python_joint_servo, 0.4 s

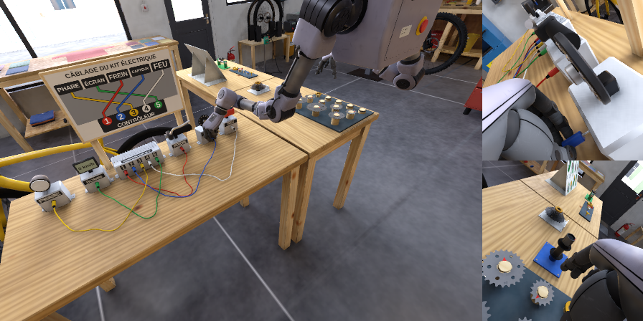R joints -12 26 133 18 -82 18, 400 -330 214, 0 2 -100, 100 0 0, 96, tips 15 -12 123, 26 106 124, 5 106 125, -16 106 122, -40 102 103. L joints 18 2 64 -35 -84 94, 498 392 48, 0 0 -100, 2 -100 0, 7, tips 15 -36 124, 21 -58 125, 5 -56 124, -12 -43 56, -28 -40 51. Torso joints 619. Base. Camera -397 788 672, 66 -41 -63, -58 -81 -7
right.servo_j([-0.209, 0.451, 2.330, 0.311, -1.427, 0.322])
right.gripper.move(0.096)
right.move_thumb(0.015, -0.012, 0.123)
right.move_index(0.026, 0.106, 0.124)
right.move_middle(0.005, 0.106, 0.125)
right.move_ring(-0.016, 0.106, 0.122)
right.move_little(-0.040, 0.102, 0.103)
left.servo_j([0.323, 0.030, 1.124, -0.618, -1.472, 1.648])
left.gripper.move(0.007)
left.move_thumb(0.015, -0.036, 0.124)
left.move_index(0.021, -0.058, 0.125)
left.move_middle(0.005, -0.056, 0.124)
left.move_ring(-0.012, -0.043, 0.056)
left.move_little(-0.028, -0.040, 0.051)
torso.move(0.619)
base.move(0.000, 0.000, 0.000)

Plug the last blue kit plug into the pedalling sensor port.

right.move_index(0.026, 0.105, 0.124)
left.servo_j([0.329, 0.031, 1.116, -0.617, -1.470, 1.649])
left.gripper.move(0.000)
left.move_thumb(0.017, -0.046, 0.120)
left.move_index(0.021, -0.053, 0.124)
left.move_middle(0.005, -0.051, 0.122)
left.move_little(-0.027, -0.040, 0.051)
